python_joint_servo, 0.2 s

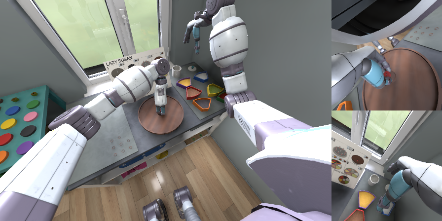R joints 68 32 -1 96 33 -99 4, 809 -438 323, -1 0 -100, 100 0 -1, 119, tips 21 -14 152, 30 130 154, 6 130 155. L joints 87 4 -75 77 90 -113 -117, 581 -140 91, 0 -1 -100, 97 -22 0, 17, tips 21 -36 153, 34 -72 154, 9 -75 154. Torso joints 436. Base. Head -22 56. Camera 202 -27 672, 51 -20 -83, -37 -93 0
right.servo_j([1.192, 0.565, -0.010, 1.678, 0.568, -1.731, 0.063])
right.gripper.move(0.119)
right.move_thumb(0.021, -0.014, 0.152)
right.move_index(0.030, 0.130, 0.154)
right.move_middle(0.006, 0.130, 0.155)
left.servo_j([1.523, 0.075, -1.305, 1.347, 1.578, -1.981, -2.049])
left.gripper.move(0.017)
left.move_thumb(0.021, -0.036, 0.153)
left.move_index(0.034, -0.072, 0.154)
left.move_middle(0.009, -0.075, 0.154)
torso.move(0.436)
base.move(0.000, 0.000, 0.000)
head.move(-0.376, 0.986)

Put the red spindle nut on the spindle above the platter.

right.servo_j([1.192, 0.564, -0.010, 1.679, 0.569, -1.731, 0.064])
left.servo_j([1.661, 0.033, -1.529, 1.337, 1.616, -2.012, -2.380])
left.gripper.move(0.002)
left.move_thumb(0.022, -0.051, 0.149)
left.move_index(0.032, -0.066, 0.152)
left.move_middle(0.009, -0.068, 0.152)
head.move(-0.373, 0.986)
